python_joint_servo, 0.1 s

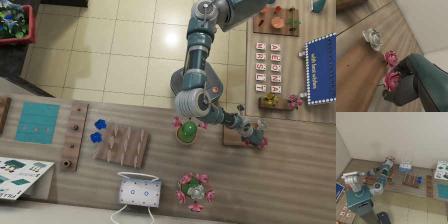R joints 93 40 -135 97 27 -17 48, 571 -129 97, 25 -17 -95, 55 83 0, 18, tips 15 22 124, 15 67 125, 6 43 68, -10 40 61, -22 40 55. Torso joints 827. Base. Camera 467 -546 1238, -20 11 -97, 49 87 0
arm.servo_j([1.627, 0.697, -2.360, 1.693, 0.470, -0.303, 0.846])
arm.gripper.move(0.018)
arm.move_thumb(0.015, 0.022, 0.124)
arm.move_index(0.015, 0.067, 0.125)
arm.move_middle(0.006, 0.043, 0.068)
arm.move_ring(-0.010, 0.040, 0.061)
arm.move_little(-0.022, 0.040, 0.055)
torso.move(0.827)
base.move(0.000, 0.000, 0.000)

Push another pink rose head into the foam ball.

arm.servo_j([1.684, 0.707, -2.375, 1.727, 0.564, -0.309, 0.776])
arm.gripper.move(0.003)
arm.move_thumb(0.015, 0.025, 0.124)
arm.move_index(0.016, 0.064, 0.124)
arm.move_ring(-0.010, 0.041, 0.061)
arm.move_little(-0.021, 0.040, 0.055)
torso.move(0.826)
